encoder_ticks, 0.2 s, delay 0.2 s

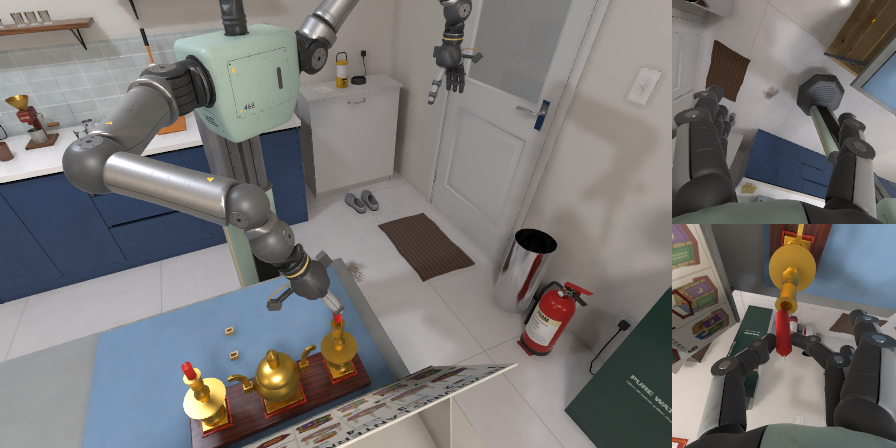R joints 87 52 -96 85 -58 9 -43, 645 -259 295, 24 37 -90, -96 24 -16, 12, tips 0 -16 144, 23 78 145, 0 14 146, -23 77 145. L joints -12 137 6 104 -66 41 -150, 456 471 517, 0 0 -100, 0 -100 0, 126, tips 0 76 145, 23 -74 147, 0 -74 147, -23 -74 147. Torso joints 917. Base. Camera 990 -592 906, -55 55 -63, 73 68 -3
3042,2638,956,3016,1392,2153,1559,12,0,-16,144,23,78,145,0,14,146,-23,77,145,1912,3602,2115,3228,1294,2516,345,126,0,76,145,23,-74,147,0,-74,147,-23,-74,147,917,0,0,2048

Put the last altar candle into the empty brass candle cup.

3040,2635,955,3012,1393,2152,1557,0,0,-5,140,23,78,145,0,-4,138,-23,77,146,1910,3602,2115,3227,1295,2516,346,126,0,76,145,23,-74,147,0,-74,147,-23,-74,147,917,0,0,2048
